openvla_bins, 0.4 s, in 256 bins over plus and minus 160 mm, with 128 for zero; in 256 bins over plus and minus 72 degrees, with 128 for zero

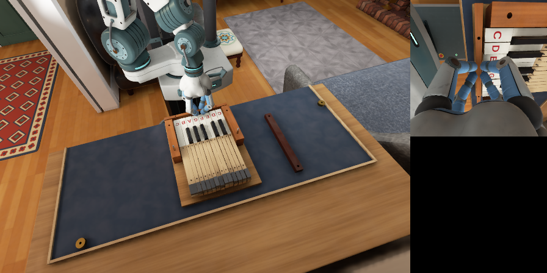R -24 -104 740, 6 63 77, -50 69 -53, 15, tips 0 -17 156, 17 0 156, 0 18 156, -17 0 156. Base. Camera 621, -6 -56 -83

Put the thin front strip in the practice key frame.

128 128 128 128 128 128 32 128 112 135 152 128 142 128 151 141 104 128 142 128 128 128
